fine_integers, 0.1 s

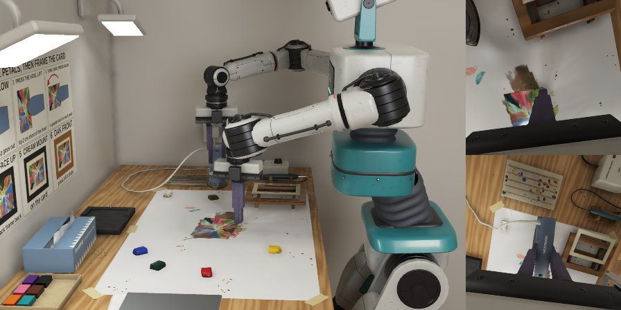R 471 -328 125, 0 0 -100, -99 -13 0, 29. L 385 -109 12, 0 0 -100, -98 17 0, 0. Base. Camera 231 1567 617, 10 -97 -24, -100 -10 -1
47080,-32787,12531,-23619,20712,-49,2929,38453,-10868,1225,20167,-24066,-70,0,0,0,0

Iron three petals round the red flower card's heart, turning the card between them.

47106,-32787,12607,-23617,20724,-58,0,40148,-11715,923,21877,-22574,57,0,14,0,0
